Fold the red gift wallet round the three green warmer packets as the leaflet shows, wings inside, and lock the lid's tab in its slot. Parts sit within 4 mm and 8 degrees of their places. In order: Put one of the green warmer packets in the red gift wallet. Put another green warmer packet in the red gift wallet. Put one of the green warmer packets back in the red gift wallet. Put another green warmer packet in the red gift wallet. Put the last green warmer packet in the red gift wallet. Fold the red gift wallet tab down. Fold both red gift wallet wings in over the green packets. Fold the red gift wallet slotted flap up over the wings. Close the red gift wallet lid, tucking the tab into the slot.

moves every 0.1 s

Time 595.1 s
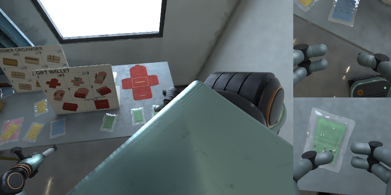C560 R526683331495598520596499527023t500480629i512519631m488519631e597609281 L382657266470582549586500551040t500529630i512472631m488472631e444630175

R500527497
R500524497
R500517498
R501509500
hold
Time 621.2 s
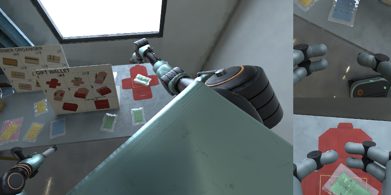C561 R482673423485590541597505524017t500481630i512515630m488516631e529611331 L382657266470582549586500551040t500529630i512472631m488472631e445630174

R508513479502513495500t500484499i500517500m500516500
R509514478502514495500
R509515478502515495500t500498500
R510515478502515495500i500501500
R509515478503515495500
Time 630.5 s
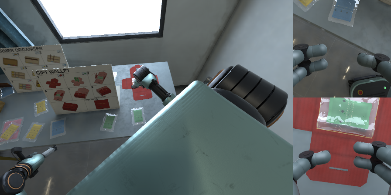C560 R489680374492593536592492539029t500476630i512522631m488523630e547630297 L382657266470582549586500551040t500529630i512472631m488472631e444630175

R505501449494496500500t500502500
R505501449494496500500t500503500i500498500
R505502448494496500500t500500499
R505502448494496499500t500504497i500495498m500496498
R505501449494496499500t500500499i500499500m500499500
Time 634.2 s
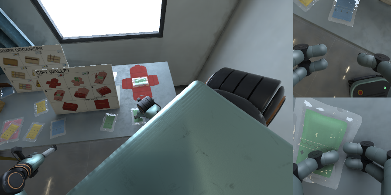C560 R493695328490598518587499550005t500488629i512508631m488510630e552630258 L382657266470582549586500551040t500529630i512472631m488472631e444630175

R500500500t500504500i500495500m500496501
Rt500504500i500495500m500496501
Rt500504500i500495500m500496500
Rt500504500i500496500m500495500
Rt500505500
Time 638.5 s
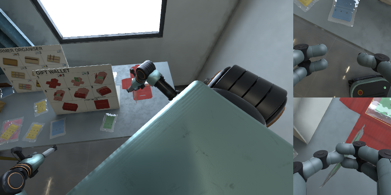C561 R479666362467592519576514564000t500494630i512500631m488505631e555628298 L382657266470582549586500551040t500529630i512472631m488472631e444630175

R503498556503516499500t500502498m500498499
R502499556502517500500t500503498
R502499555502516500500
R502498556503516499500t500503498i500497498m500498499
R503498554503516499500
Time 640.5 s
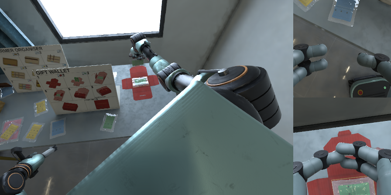C561 R481665428489590542599509506000t500494629i512500631m488504630e525607334 L382657266470582549586500551040t500529630i512472631m488472631e445630174

hold
hold
R502509495500503500500
R503519491500505500500
R504523484500506500500
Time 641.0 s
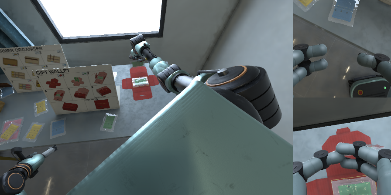C561 R481669426491590542600509502000t500494629i512500631m488504630e525608333 L382657266470582549586500551040t500529630i512472631m488472631e445630174

R504519480500505500500
R505514476
R505509474
R505507472500501500500
R505507473m500499500
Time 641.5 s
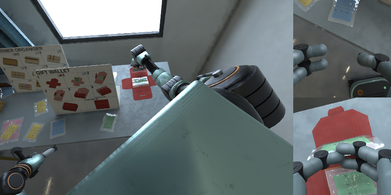C561 R484677415493590542600509497000t500494629i512500631m488504630e531617323 L382657266470582549586500551040t500529630i512472631m488472631e445630174

R505508475499501500500
R504509478497502500500
R504510478496503501500
R503510480495504501500t500502499i500498499
R504511481495505500500
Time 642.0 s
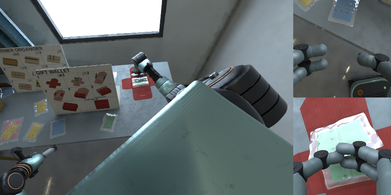C561 R486682403494592538599509493000t500494629i512500631m488504630e536622316 L382657266470582549586500551040t500529630i512472631m488472631e445630175

R503511483495505500500
R503512486495504501500
R503512489494504501500
R503512490493504501500
R502510491494504501500
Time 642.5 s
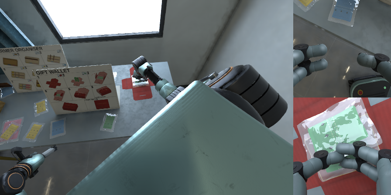C561 R487689396496596529598509484000t500494629i512500631m488504630e536623315 L382657266470582549586500551040t500529630i512472631m488472631e444630175

R502509492494503501500
R502506493495502501500
R502503495
R501500498499500500500
hold
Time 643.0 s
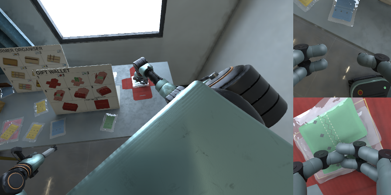C561 R488692393496597522598509480000t500494629i512500631m488504631e535623316 L382657266470582549586500551040t500529630i512472631m488472631e445630175

hold
hold
R500500499
hold
R500500501
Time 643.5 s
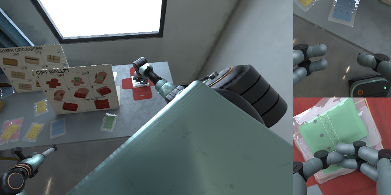C561 R488692393496597522598509480000t500494629i512500631m488504631e535623316 L382657266470582549586500551040t500529630i512472631m488472631e445630175

R500500504
R500500505
R500499505
R500496503
R500493502
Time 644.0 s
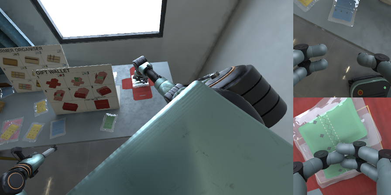C561 R487692396496598522598508480000t500494629i512500631m488504631e534621318 L382657266470582549586500551040t500529630i512472631m488472631e445630174

R500490500
R501490499
R501493499
hold
hold
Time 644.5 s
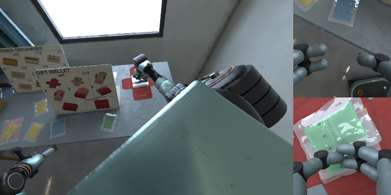C561 R487689396496597522598509480000t500494629i512500631m488504631e534621318 L382657266470582549586500551040t500529630i512472631m488472631e445630175

hold
hold
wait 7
R500500499508499499500
R499503498515498498500
R499505497519498497500
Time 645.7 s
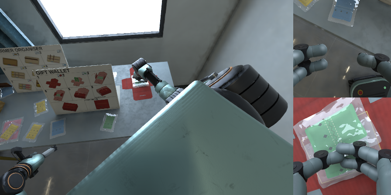C561 R487690396497594535598509483000t500494629i512500631m488504631e536624313 L382657266470582549586500551040t500529630i512472631m488472631e445630174

R499504498518498497500
R500503499512499498500
R500503500
R500503500
R500504499
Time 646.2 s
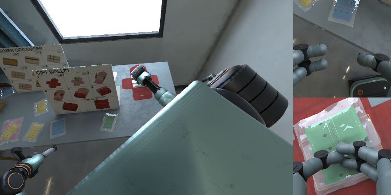C561 R487692396499588548599509486000t500494629i512500631m488504630e536627307 L382657266470582549586500551040t500529630i512472631m488472631e445630175

R500501501
R500499502
R500499504
R500499504
R500499504m500499499
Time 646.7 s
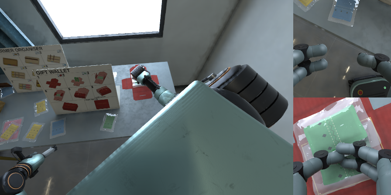C561 R486693398499588548599509486000t500494629i512500631m488504630e535627308 L382657266470582549586500551040t500529630i512472631m488472631e445630175

R500499504t500503498
R500497502497500500500i500497498
R501495501494499501500t500502499i500498499
R500493500493499501500
R501494500493500501500
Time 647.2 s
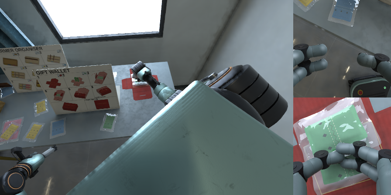C561 R486691399498591540599509486000t500494629i512500631m488504630e534625311 L382657266470582549586500551040t500529630i512472631m488472631e444630175

R500496499
hold
hold
hold
hold
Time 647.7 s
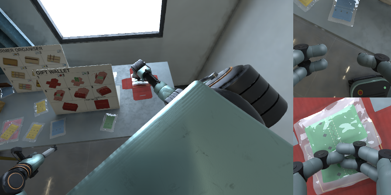C561 R486691399497592538598509485000t500494630i512500631m488504630e534624313 L382657266470582549586500551040t500529630i512472631m488472631e445630175

hold
hold
hold
R501498500496499504500
R501498500492498508500
R502498501491497510500
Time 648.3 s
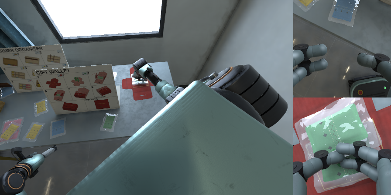C560 R486691399492594533598513486000t500494630i512500631m488504630e536623315 L382657266470582549586500551040t500529630i512472631m488472631e445630175

R502499500490498511500
R502498500490498511500
R502498500491498510500
R501496501493498507500
R500494501494498504500
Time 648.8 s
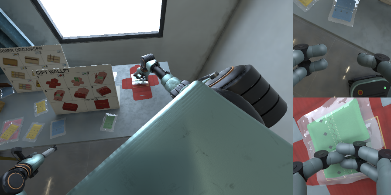C561 R486690399475595517595527486000t500494630i512500631m488504630e540619321 L382657266470582549586500551040t500529630i512472631m488472631e444630174

R501495500
hold
hold
R500498499
hold
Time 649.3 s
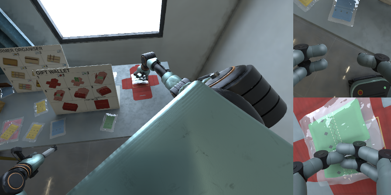C561 R486689399474595514595528486000t500494630i512500631m488504630e540618323 L382657266470582549586500551040t500529630i512472631m488472631e444630174

hold
R500501498504501495500
R500503497509502491500
R500503497512502489500
R500502498512502490500
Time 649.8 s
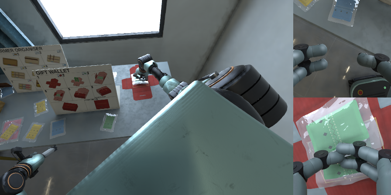C561 R486691399484596524597520487000t500494630i512500631m488504630e538621319 L382657266470582549586500551040t500529630i512472631m488472631e445630174

R500503498511503490500
R500503498510503490500
R500502498507501493500
Rt500501499
Rt500498499i500502499m500503500
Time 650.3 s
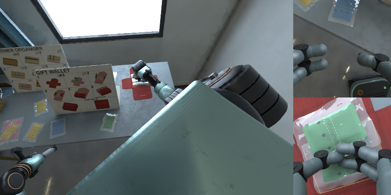C561 R487692399497592538599508486000t500494630i512500631m488504630e534624313 L382657266470582549586500551040t500529630i512472631m488472631e445630175

Rt500493500i500510500m500508501
Rt500490500i500514500m500511501
Rt500491500i500514500m500511500
Rt500494500i500509500m500509499
hold
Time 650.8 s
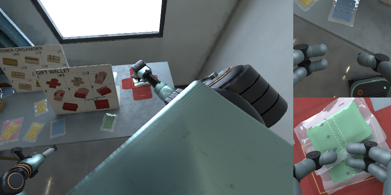C561 R487692399497592538599509486014t500484629i512514630m488516631e534624313 L382657266470582549586500551040t500529630i512472631m488472631e445630175

hold
Rm500502500
hold
Rm500499500
hold
